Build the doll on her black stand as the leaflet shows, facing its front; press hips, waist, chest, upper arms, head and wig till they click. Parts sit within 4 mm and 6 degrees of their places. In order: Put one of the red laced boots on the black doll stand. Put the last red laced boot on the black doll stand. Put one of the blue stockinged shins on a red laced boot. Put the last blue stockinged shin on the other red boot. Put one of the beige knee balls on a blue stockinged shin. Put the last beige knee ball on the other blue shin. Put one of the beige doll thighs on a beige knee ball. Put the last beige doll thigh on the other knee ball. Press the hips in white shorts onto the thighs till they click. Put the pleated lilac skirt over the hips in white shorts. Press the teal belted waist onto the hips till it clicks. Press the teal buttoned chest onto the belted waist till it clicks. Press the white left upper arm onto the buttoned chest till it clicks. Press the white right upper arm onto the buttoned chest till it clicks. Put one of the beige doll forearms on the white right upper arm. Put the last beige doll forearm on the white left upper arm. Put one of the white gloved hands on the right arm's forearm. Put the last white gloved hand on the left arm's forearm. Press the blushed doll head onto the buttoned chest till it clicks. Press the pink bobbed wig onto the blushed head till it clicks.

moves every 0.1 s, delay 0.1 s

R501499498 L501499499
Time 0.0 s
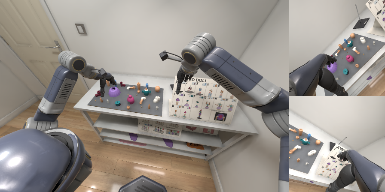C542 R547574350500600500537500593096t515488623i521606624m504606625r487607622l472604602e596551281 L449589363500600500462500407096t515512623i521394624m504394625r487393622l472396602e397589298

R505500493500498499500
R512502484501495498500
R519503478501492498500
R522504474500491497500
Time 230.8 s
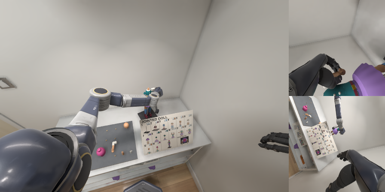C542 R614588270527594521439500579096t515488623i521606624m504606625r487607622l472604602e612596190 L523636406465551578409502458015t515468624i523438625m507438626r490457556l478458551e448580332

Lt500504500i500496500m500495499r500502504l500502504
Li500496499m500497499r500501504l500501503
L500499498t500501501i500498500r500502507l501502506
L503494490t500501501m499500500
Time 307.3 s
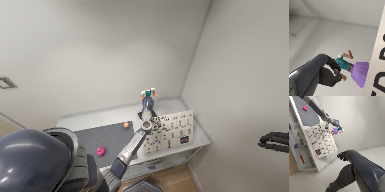C542 R614589270527594521439500579096t515488623i521606624m504606625r487607622l472604602e612596191 L505634380471547584453569445011t515466625i524441625m506438625r490457556l478458551e460636260

Lt500509499i500491500m500491500r500500503l500501502
Lt500507499m500495500r500501504l501502505
Lt500505500m500498500r500502507l500501504
Li500499500r500501504
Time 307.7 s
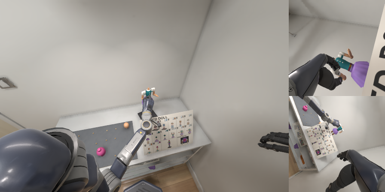C542 R614588270527594521439500579096t515488623i521606624m504606625r487607622l472604602e612596191 L505634380472547584453569445026t514473624i524433625m506432625r490459560l478460555e460636260

L500499498r500499503l500500502
L503496491r500500502
L508492483r500500502
L512489475l500500502
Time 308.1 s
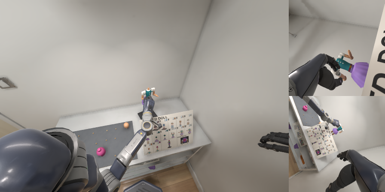C542 R614588270527594521439500579096t515488623i521606624m504606625r487607622l472604602e612596191 L507633376472547584453569445026t514474625i524433625m506433625r490459564l478460557e459636259

L515488469r500500502
L515487467
L514487471r500501501
L506494487r500501501l501501501
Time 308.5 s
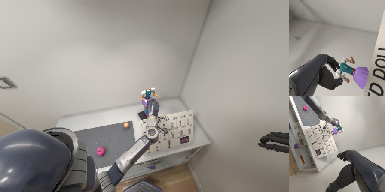C542 R614588270527594521439500579096t515488623i521606624m504606625r487607622l472604602e612596191 L514627363472547584453569445026t514474625i524433625m506433625r490459566l478460559e455637258

L497501503
L494504509
L494503508
hold
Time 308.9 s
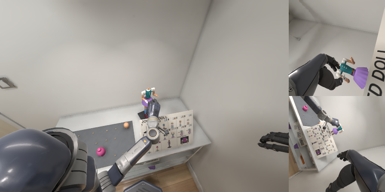C542 R614588270527594521439500579096t515488623i521606624m504606625r487607622l472604602e612596191 L513628365472547584453569445026t514474625i524433625m506433625r490460566l479461560e455637258

hold
hold
B498504499
B491514498
